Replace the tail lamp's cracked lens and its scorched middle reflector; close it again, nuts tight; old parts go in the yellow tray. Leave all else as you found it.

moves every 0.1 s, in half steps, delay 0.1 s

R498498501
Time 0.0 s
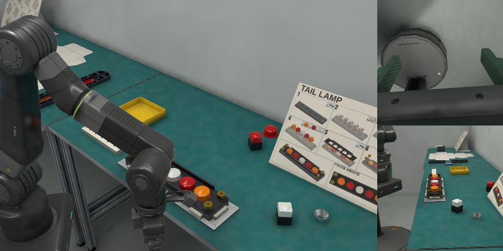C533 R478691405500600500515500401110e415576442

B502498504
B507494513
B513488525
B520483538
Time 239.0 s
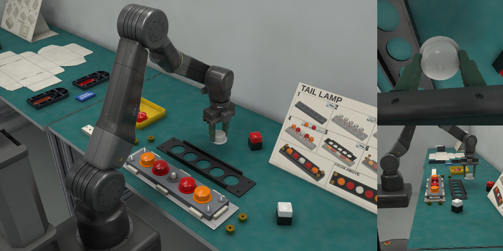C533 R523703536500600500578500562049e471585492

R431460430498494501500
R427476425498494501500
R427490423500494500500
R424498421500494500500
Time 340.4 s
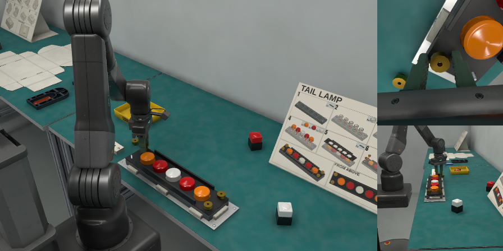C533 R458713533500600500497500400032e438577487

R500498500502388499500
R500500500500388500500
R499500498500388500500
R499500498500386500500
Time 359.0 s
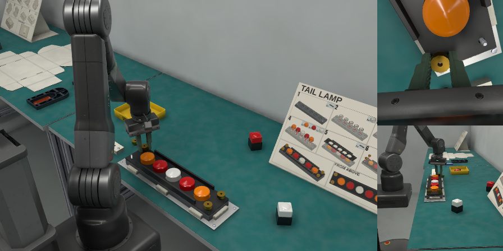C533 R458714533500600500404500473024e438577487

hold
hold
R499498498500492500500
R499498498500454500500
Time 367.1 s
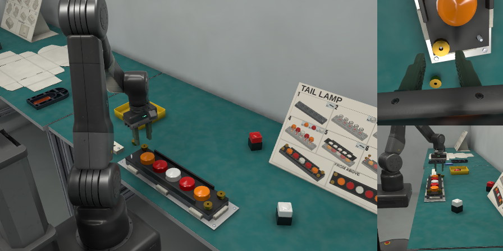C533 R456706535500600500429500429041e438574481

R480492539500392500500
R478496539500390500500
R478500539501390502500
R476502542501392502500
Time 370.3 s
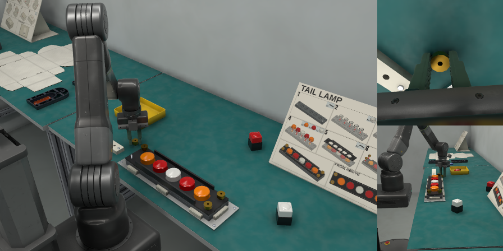C533 R446723555500600500599500513024e433587506

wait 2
R499496498
R499488498502494499500
R501468498502468499500
R501448496500436500500
R500434492500410500500
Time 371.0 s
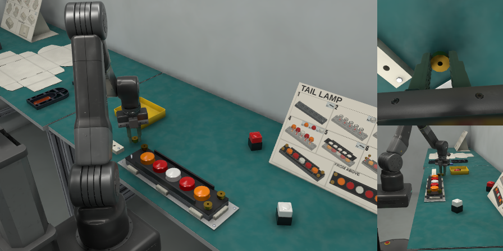C533 R446719555500600500596500529024e433585504

R500430485500396500500
R502434479500392500500
R503440472500390500500
R502448462500390500500
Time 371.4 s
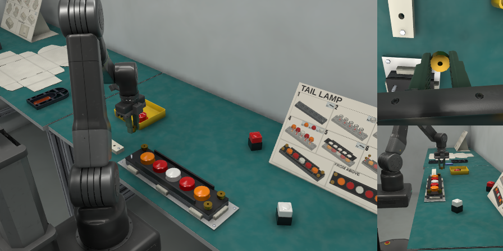C533 R446705552500600500549500587024e433579492

R502458454500388500500
R503472441502388499500
R504484431500390500500
R504494422500390500500
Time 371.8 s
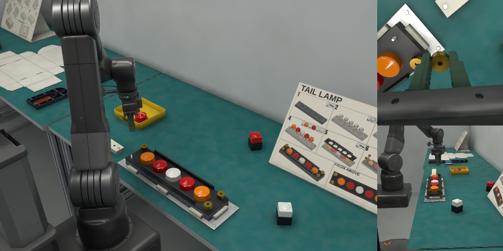C533 R446697541500600500469500595024e434573478

R504502422500390500500
R504510431500396500500
R503516443500406500500
R503518464500428500500
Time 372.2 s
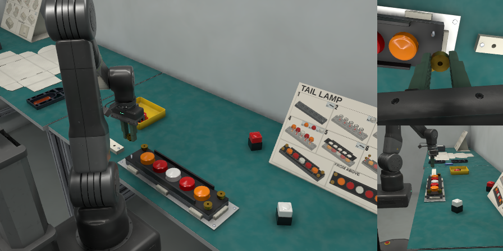C533 R447698526500600500411500546024e434570466

R502518483500452500500
R500514494500476500500
R501508498
hold
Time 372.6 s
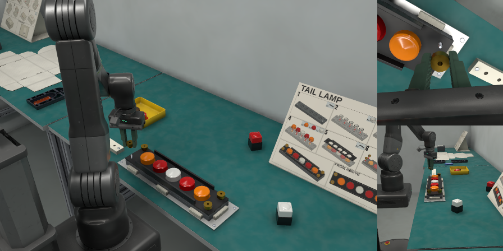C533 R447702522500600500401500517024e434570466

hold
hold
R500524500
R498546501
R498542501
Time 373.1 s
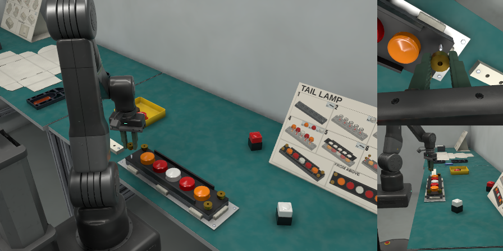C533 R447705522500600500401500517024e434571468

R499522498
R501512498
R502512499
R500508500
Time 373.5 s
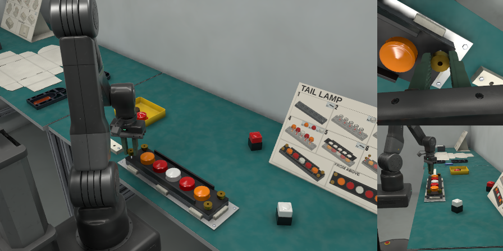C533 R447711522500600500401500517024e434573476

hold
hold
hold
R502506499
R502512499500508500500
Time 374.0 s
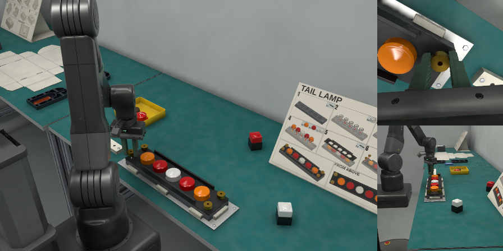C533 R447712522500600500401500517024e434573477

R499510498500546500500
R500504500500586500500
R500504500500608500500
R500504500500614500500
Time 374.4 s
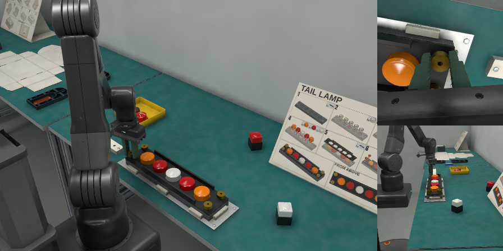C533 R447713522500600500417500556024e434573479

R500504500500614500500
R500504500500614500500
R500504500500614500500
R500504500500614500500
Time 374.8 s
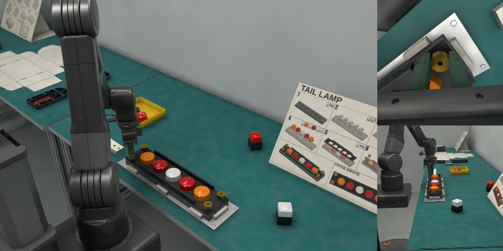C533 R447713522500600500486500599024e434573479

R500504500500612500500
R500504500501612502500
R502504499501614502500
R502504499500614500500
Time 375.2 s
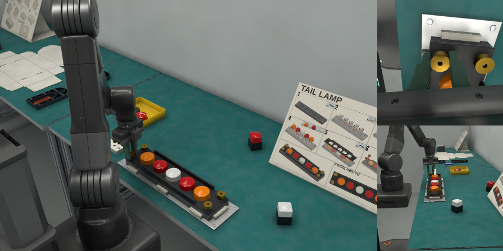C533 R447713522500600500563500577024e434573479

R502504499500614500500
R500504500501614502500
R500504500501614502500
R502504499500614500500
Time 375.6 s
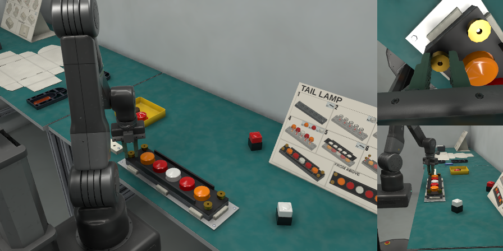C533 R447713522500600500600500505024e434573479

R502504499500614500500
R502504499501614502500
R500504500501614502500
R500504500500612500500
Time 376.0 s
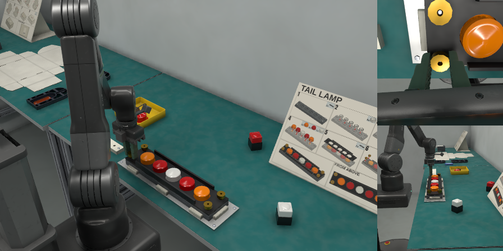C533 R447713522500600500571500429024e434574479

R500504500500612500500
R500504500501614502500
R500504500501614502500
R500504500500614500500
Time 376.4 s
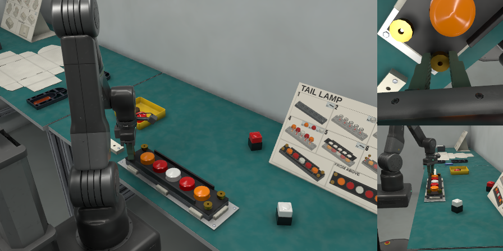C533 R447713522500600500495500400024e434574479

R500504500500614500500
R500504500500614500500
R500504500500614500500
R500504500500606500510
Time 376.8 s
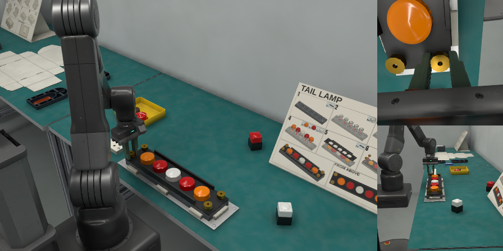C533 R447713522500600500423500436024e434574479

R500504500500568500509
hold
hold
hold
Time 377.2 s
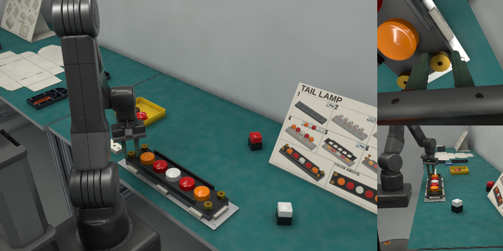C533 R447713522500600500404500471033e434574479

hold
R501500498500494500500
R501500498500454500500
R500498500500412500500
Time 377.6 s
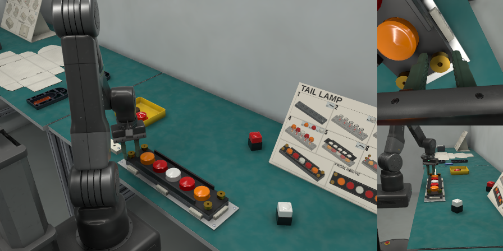C533 R447714522500600499406500466033e434574480

R500498500502392501500
R499500498501388502500
R501500498500388500500
R500498500500388500500
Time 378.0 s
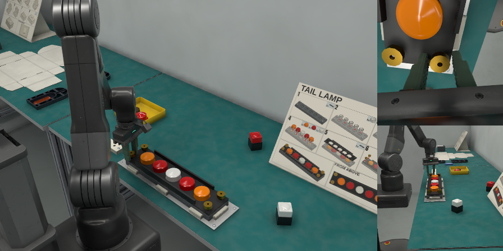C533 R447714522500600500468500405033e434574480

R500498500500388500500
R502500499500388500500
R501500498500388500500
R499498498500388500500
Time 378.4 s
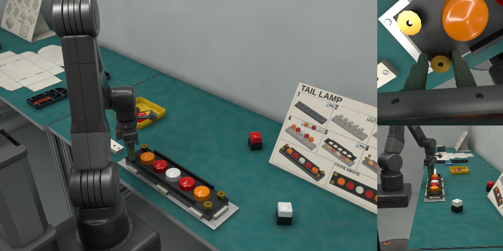C533 R447714522500600500539500408033e434574480

R499498498502386499500
R502500499500386500500
R502500499500388500500
R500500500500388500500
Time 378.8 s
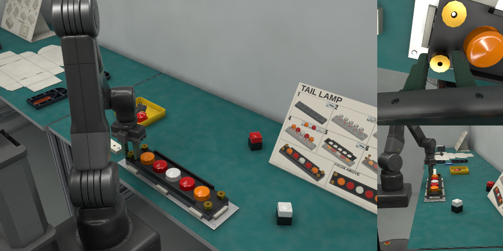C533 R447713522500600500595500468033e434574479

R499498498500388500500
R499498498500388500500
R502498499500388500500
R502500499500388500500
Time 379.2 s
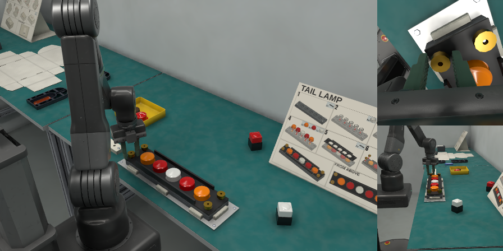C533 R447713522500600500588500548033e434574479

R500500500500388500500
R499500498500388500500
R501498498500388500500
R501498498502388499500
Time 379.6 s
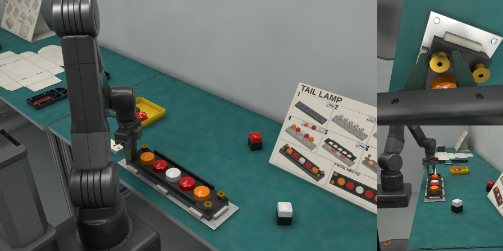C533 R447713522500600500523500597033e434574479

R500498500502386499500
R500500500500394500500
R500500500500434500500
R501500498500476500500
